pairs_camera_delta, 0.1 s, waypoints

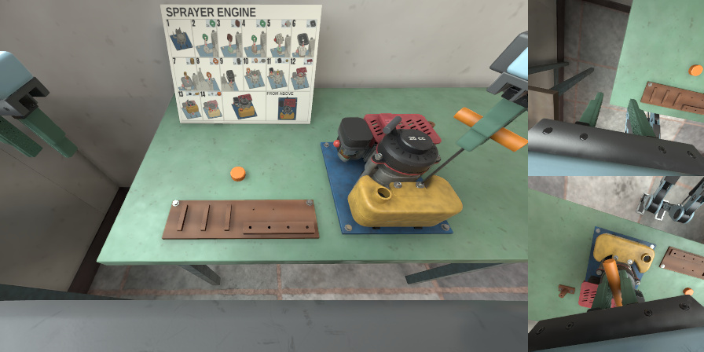R 293 -53 270, 0 58 81, -87 40 -28, 15. L -320 -42 288, 0 58 81, 100 1 0, 44. Base. Head 0 54. Camera 397, 0 -58 -81

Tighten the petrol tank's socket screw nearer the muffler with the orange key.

R: position x=+0 y=+2 z=+2 rotation rx=+0.1 ry=+12.4 rz=+17.4 grip=-15 | L: position x=+1 y=+1 z=+0 rotation rx=+0.0 ry=+0.1 rz=+0.1 | base forward=+0 left=+0 turn_left=+0.0 | head pan=+0.3 tilt=-0.4
